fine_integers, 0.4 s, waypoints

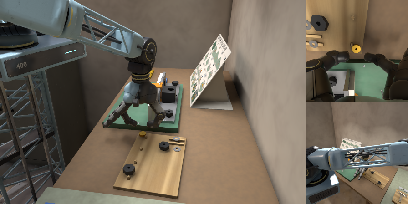R 515 132 57, -1 0 -100, -94 -35 0, 34, tips 0 -30 158, 30 124 158, 0 27 160, -30 124 158. Base. Camera 942 -490 518, -47 77 -44, 86 52 -1
51469,13212,5685,25818,-17882,-114,3404,0,-3014,15785,3034,12350,15814,0,2719,16001,-3034,12387,15780,0,0,0

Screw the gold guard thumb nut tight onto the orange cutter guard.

51501,13472,2186,25826,-17898,0,3386,0,-2923,15785,3034,12522,15731,0,2749,16013,-3034,12541,15671,-1,0,-3
